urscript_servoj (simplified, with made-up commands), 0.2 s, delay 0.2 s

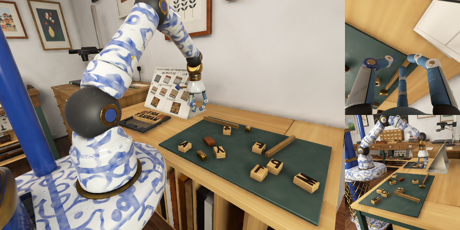R joints -17 41 -1 83 1 52 11, 591 151 84, 6 2 -100, 100 7 6, 26, tips 0 -21 146, 18 11 146, -18 10 147. Torso joints 498. Base. Camera -40 -371 372, 62 70 -36, 73 -68 -7
servoj([-0.2932, 0.7206, -0.0258, 1.4495, 0.0235, 0.9128, 0.1852])
rq_move(208)
set_thumb([0.000, -0.021, 0.146])
set_index([0.018, 0.011, 0.146])
set_middle([-0.018, 0.010, 0.147])
set_torso([0.498])
set_base([0.000, 0.000, 0.0000])

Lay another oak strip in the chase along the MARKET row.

servoj([-0.1192, 0.8403, -0.0290, 1.2650, 0.0380, 1.0207, 0.0259])
set_thumb([0.000, -0.022, 0.147])
set_index([0.018, 0.011, 0.147])
set_middle([-0.018, 0.011, 0.147])
set_base([0.000, 0.000, -0.0001])
